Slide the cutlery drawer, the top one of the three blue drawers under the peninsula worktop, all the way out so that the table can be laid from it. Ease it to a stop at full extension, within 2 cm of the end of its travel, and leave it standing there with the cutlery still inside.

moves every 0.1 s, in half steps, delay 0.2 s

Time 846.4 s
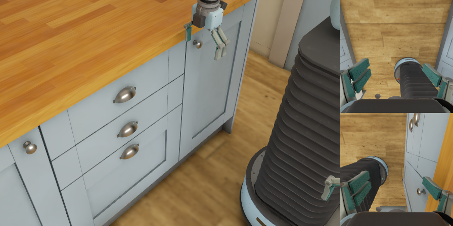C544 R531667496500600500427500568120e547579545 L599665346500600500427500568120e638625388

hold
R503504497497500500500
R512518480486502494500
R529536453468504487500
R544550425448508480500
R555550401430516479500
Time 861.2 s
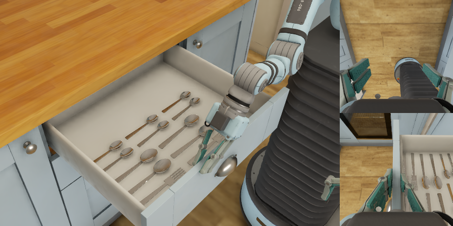C544 R525676388457579456427499569018e584648460 L599665347500600500427500568120e638625388

R513500488
R501500499500500500500
R503500497
hold
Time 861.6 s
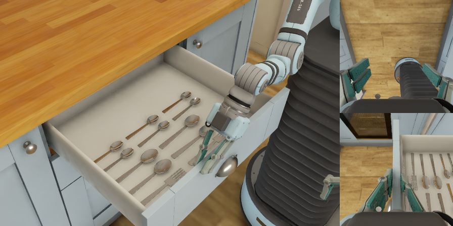C544 R525676388457579456427499569018e584648459 L598665347500600500427500568120e638625388

R503500497
hold
hold
R501500499500500500500
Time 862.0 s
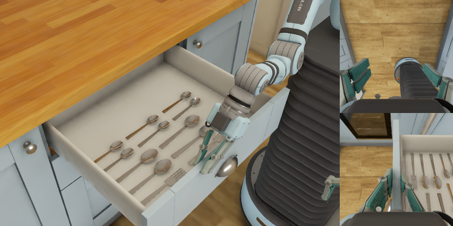C544 R525676388457579456428499569018e584648459 L599665347500600500427500568120e638625388

L501500499
hold
hold
R501500499500500500527
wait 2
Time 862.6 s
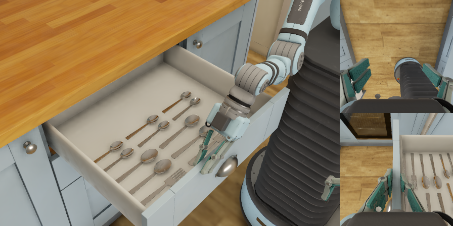C544 R525676388457579456428499569022e584648459 L599665346500600500427500568120e638625388

hold
R500498500500500500509
R500486500499498499500
R501470499499498499531
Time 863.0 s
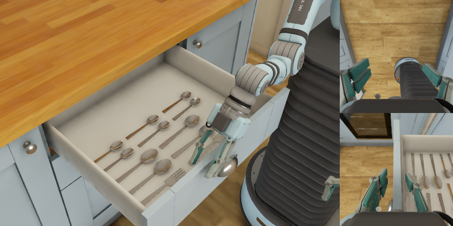C544 R525676387457579456428499569048e584648459 L599665346500600500427500568120e638625388

R501446499
R500424500500500500540
R500414500500500500540
R500412500500500500522
